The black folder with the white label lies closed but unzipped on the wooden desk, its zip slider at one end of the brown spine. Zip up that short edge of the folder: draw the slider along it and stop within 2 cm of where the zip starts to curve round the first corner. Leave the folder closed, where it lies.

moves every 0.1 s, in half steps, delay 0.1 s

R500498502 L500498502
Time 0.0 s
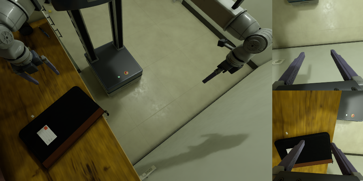C568 R408632316500600500583500556080e412569341 L600632324500600500583500556080e586569345

hold
hold
R500498500
L500498500
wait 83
R502498498498500498500 L488498498498504500494
R505498495496498497500 L471498494496508501487
R509498491493496493500 L450498488496514501500
R510496487491496491500 L433498484494520501483
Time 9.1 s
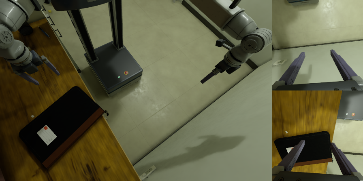C568 R409632315502600498582500557080e412569341 L597632323500600499585501553074e584569345

R514496480487496490500 L413498479492526501500
R515494478484494488500 L398496475490530499493
R517492476484494484500 L385496471488534500500
R519490475484494484500 L381496471488536502494
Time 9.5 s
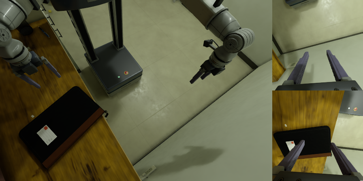C568 R412632311509599490580499560080e411569342 L579632319499600493593503537054e570569345

R519488473482494484500 L381496471488534502500
R521484475482492484500 L379496469488534502494
R519482475482494484500 L381494469488536502500
R519482473482494484500 L379494471488536502493
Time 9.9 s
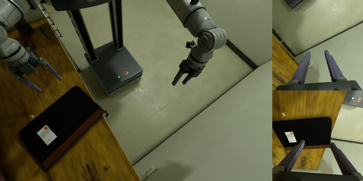C568 R415629306521596479577498564080e408569344 L555631313496599486599506514042e551569346

R519480473484494484500 L381494471488536502500
R521478475484492484500 L379494471488534502494
R521476475482492484500 L381492471488534502500
R521472475482494484500 L379492471488536502494
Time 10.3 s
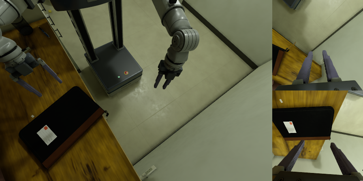C568 R419626301532590469574497567080e406569344 L531631308491598480599506489029e533569345

R519472475482494484500 L379492471488536502500
R519470475482494484500 L381492471488534502500
R519468475482494484500 L379492471488534502500
R519466475484494484500 L381490471488536502500
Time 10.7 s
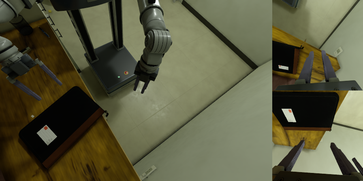C568 R423621295542582460571498571080e403569345 L507629302486596475594505465023e516569343

R519466477484494484500 L384490473488534502500
R518466480484494486500 L390490474488532502500
R516470482486494488500 L404492478490528501500
R514474484489494489500 L421492482492524501500
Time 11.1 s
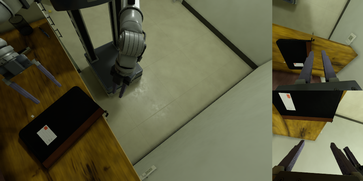C568 R426615291552572454568499574080e401569344 L484628297479594472583502444023e499569340

R513478488491496491500 L440494486494518501500
R509482493493498495500 L459494491496514501500
R506490497496500497500 L477496497
hold
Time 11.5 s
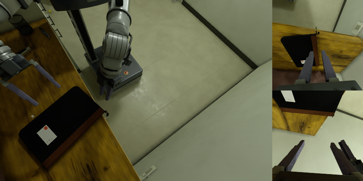C568 R427611288556567451566500575080e400569343 L473628294475593471576500435023e490569338

hold
hold
hold
hold
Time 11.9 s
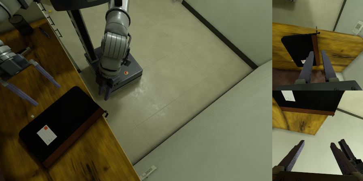C568 R428611288556566451566500575080e400569343 L472627294475593471575500434023e489569337

L504496501
hold
hold
hold
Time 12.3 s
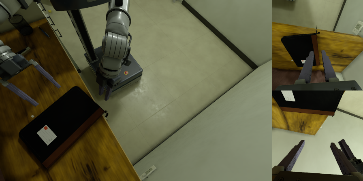C568 R428611288556566451566500575080e400569343 L473627294475592471576500434023e490569337

hold
hold
hold
hold
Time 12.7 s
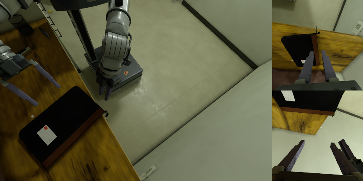C568 R428611288556566451566500575080e400569343 L473627294475592471576500434023e490569337

hold
hold
hold
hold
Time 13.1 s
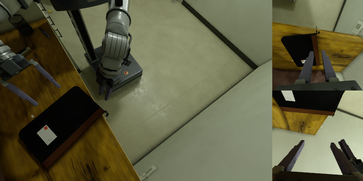C568 R428611288556566451566500575080e400569343 L473627294475592471576500434023e490569337

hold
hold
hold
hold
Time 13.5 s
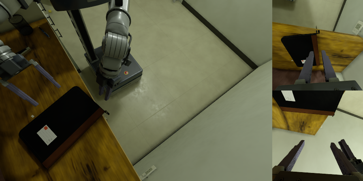C568 R428611288556566451566500575080e400569343 L473627294475592471576500434023e490569337

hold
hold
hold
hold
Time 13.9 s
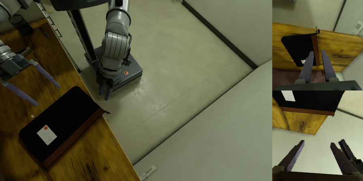C568 R428611288556566451566500575080e400569343 L473627294475592471576500434023e490569337

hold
R502500502 L502502502
R502510502e500512498 L502510502e500512502
R502520500e500524498 L500520502e500524502
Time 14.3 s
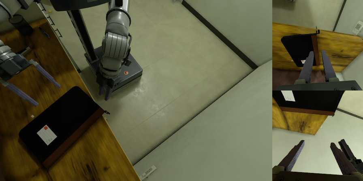C568 R428611288557566451566500575080e400570343 L473628294475593471576500434023e490570337

R500532500e500534498 L500532502e500534502
R500542502e500542498 L500542502e500542500
R502552502e502548498 L502552502e500548498
R502560502e503550496 L502560502e497550494
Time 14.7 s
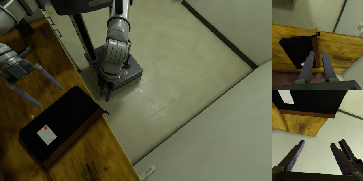C568 R427619288556566451566500575080e400576343 L473635294475593471576500434023e490576337

R502558502e503548496 L502558500498500502500e497548494
R502556502e502548498 L502558500e498548496
R502552502e500548498 L502556502e500548500
R502552502e500548498 L502556502e500548500
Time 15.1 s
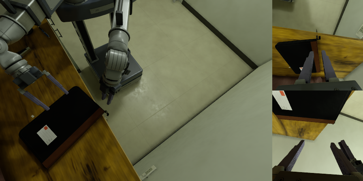C568 R428629288556568452566500575080e400586343 L473645294476593472576500434023e489586337

R500554502e500548498 L502558502e498548498
R500554500e500548498 L500558502e498548498
R500554500e500548498 L500558502e498548498
R502552502e500548498 L500556502e498548498
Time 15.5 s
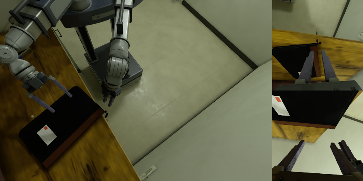C568 R428640288556568452566500575080e400596343 L473655294476593472576500434023e490596337

R502552502e500548500 L502556502e500548498
R502554502e502548498 L502558502e500548498
R502552500e500548498 L502556500e500548498
R502552502e500548500 L502556500e500548498
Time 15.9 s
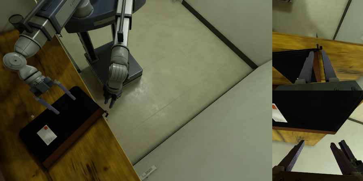C568 R428649288556568452566500575080e400606343 L473665294476593472576500434023e490606337

R500554502e500548498 L502558502e498548498
R500554502e500548498 L502558502e498548498
R500554502e500548498 L500558502e498548498
R502552502e500548500 L500556500e498548498
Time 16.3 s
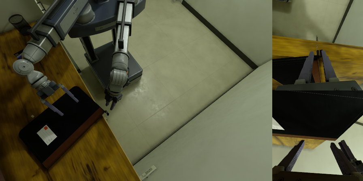C568 R428659288556568452566500575080e400616343 L473675294476593472576500434023e490616337

R502546502e498548500 L500550500e500548502
R502536500e496546502 L502540502e505546505
R500524500e496532501 L502528502e503532506
R500512502 L502512502
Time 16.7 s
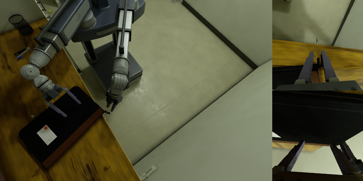C568 R428668288557566451566500575080e400625343 L473684294475592471576500434023e490625337

hold
R502498502
hold
hold
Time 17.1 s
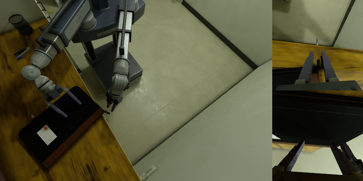C568 R428669288556566451566500575080e400627343 L473685294475592471576500434023e490627338

hold
hold
hold
hold
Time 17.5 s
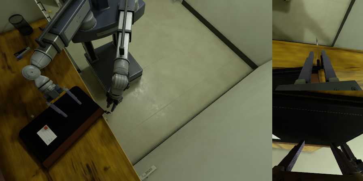C568 R428669288556566451566500575080e400627343 L473685294475592471576500434023e490627338

hold
hold
L500498500
R500500500500500502500 L498498496
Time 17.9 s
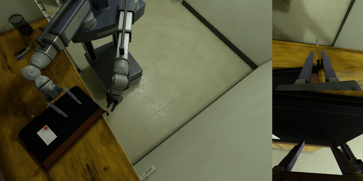C568 R428669288556566451566500575080e400627343 L473685294475592471576500434023e490627338

R500502500 L493500493
R502504502502500502500 L493500493
R502504502502500502500 L493498493
R502502502502500504500 L493498493
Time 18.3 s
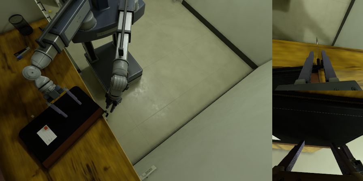C568 R428670288556567452566500575080e400627343 L471685293475592471576500434023e489627337

R502502500 L493498493
R502502500502500504500 L493498493
R500502502 L495498495
R500502502502500502500 L495498493
